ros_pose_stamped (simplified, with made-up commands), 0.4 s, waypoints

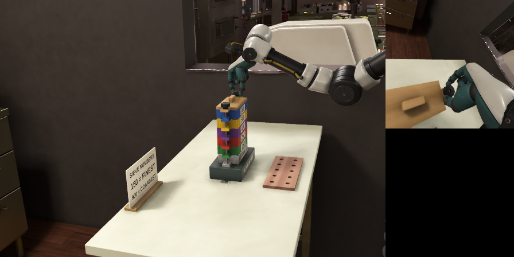R 559 -516 1021, 2 1 -100, 58 -82 1, 10, tips 13 29 123, 19 65 126, 7 44 64, -9 41 58, -21 40 52. Base. Camera 515 997 1375, 13 -94 -31, -99 -12 -5
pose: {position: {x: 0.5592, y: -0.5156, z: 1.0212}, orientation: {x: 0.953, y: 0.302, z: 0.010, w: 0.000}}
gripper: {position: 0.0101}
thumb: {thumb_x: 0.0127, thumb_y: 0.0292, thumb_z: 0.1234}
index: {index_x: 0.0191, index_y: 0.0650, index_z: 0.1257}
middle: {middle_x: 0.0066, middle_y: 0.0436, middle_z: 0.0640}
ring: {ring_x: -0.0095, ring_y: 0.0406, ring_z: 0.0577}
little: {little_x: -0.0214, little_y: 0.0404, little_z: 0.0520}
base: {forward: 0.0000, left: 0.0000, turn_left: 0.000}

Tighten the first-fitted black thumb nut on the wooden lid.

pose: {position: {x: 0.5579, y: -0.5159, z: 1.0222}, orientation: {x: 0.948, y: 0.318, z: 0.010, w: -0.001}}
gripper: {position: 0.0000}
thumb: {thumb_x: 0.0227, thumb_y: 0.0502, thumb_z: 0.1164}
index: {index_x: 0.0196, index_y: 0.0404, index_z: 0.1157}
middle: {middle_x: 0.0066, middle_y: 0.0441, middle_z: 0.0632}
ring: {ring_x: -0.0105, ring_y: 0.0414, ring_z: 0.0569}
little: {little_x: -0.0217, little_y: 0.0421, little_z: 0.0505}
base: {forward: -0.0001, left: 0.0000, turn_left: -0.001}
